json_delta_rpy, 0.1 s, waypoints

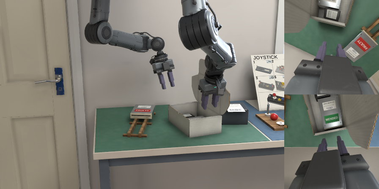R 250 -164 151, 21 34 -92, 94 -32 10, 36. L 314 176 154, 10 -27 -96, -95 26 -17, 36. Base. Camera -772 -1145 584, 55 79 -27, 81 -58 -2

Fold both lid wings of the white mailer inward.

{"right": {"position": {"x": 8.3, "y": -53.9, "z": 9.9}, "rotation": {"roll": -0.7, "pitch": -0.1, "yaw": 0.0}}, "left": {"position": {"x": 57.1, "y": -3.7, "z": 16.2}, "rotation": {"roll": 3.4, "pitch": 3.8, "yaw": -0.4}}, "base": {"forward": -0.4, "left": -0.1, "turn_left": 0.0}}
